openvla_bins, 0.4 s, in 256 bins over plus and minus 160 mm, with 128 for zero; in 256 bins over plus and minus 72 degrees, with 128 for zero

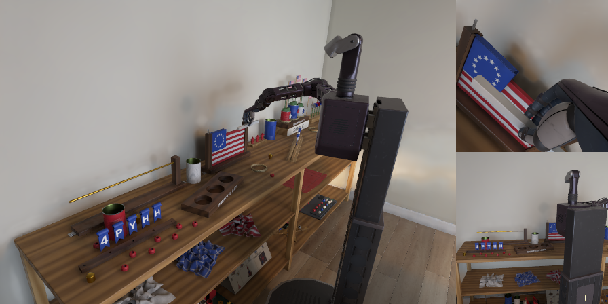R 111 -155 1606, -10 93 36, -83 -28 49, 7, tips 13 30 104, 18 50 105, 3 50 105, -10 48 102, -23 47 92. Base. Camera 701, 3 -93 -37

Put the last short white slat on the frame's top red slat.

98 114 163 134 126 135 0 128 129 128 128 127 127 128 127 128 128 127 127 128 127 128 128 128 128
